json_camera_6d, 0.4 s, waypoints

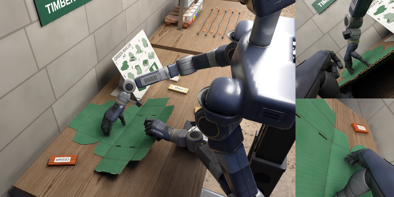R -164 154 1246, -2 78 62, -72 43 -55, 93, tips 15 -7 125, 21 101 125, 4 101 125, -12 102 122, -28 101 104. L 8 155 1124, -57 37 73, 64 75 13, 27, tips 16 -18 107, 16 -76 108, 6 -44 74, -10 -40 66, -21 -39 60. Base. Camera 1767, -1 -78 -63
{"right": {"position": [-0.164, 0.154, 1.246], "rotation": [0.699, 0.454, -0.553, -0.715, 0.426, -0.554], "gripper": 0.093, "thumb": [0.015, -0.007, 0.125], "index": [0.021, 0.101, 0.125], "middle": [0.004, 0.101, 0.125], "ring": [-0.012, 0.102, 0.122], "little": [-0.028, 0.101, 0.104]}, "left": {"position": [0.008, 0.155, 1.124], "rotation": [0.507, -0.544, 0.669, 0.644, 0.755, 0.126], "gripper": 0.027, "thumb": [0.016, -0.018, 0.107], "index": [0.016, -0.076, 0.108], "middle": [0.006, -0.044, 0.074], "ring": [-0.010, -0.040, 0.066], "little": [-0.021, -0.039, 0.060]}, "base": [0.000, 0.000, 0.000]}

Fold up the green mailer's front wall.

{"right": {"position": [-0.158, 0.165, 1.256], "rotation": [0.706, 0.442, -0.553, -0.709, 0.432, -0.558], "gripper": 0.079, "thumb": [0.015, -0.004, 0.125], "index": [0.021, 0.102, 0.125], "middle": [0.005, 0.099, 0.126], "ring": [-0.013, 0.102, 0.122], "little": [-0.028, 0.101, 0.104]}, "left": {"position": [0.000, 0.139, 1.115], "rotation": [0.506, -0.543, 0.670, 0.627, 0.765, 0.146], "gripper": 0.026, "thumb": [0.016, -0.018, 0.106], "index": [0.016, -0.076, 0.108], "middle": [0.006, -0.043, 0.075], "ring": [-0.010, -0.040, 0.067], "little": [-0.021, -0.039, 0.060]}, "base": [0.000, 0.000, 0.000]}
